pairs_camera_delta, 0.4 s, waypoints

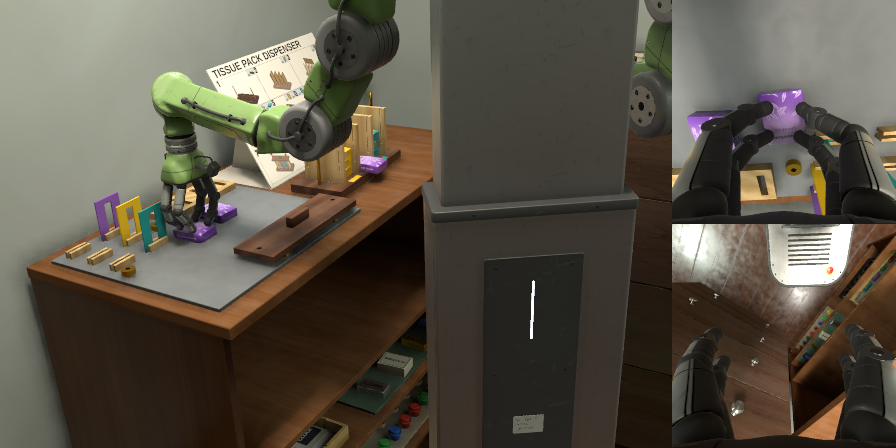R 403 -135 1515, 7 91 41, -100 7 0, 126, tips 18 -74 147, 18 74 147, -18 74 147, -18 -74 147. L -281 -5 1598, 7 91 41, -62 36 -70, 23, tips 18 20 147, 18 -20 147, -18 -19 147, -18 19 147. Base. Camera 672, -7 -91 -41

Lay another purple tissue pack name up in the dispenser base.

R: position x=+0 y=+0 z=+0 | L: position x=+15 y=-11 z=-10 rotation rx=+1.2 ry=-4.6 rz=+0.0 grip=+37 thumb thumb_x=+0 thumb_y=+19 thumb_z=+0 index index_x=+0 index_y=-19 index_z=+0 middle middle_x=+0 middle_y=-19 middle_z=+0 ring ring_x=+0 ring_y=+20 ring_z=-1 | base forward=+0 left=+0 turn_left=+0.0
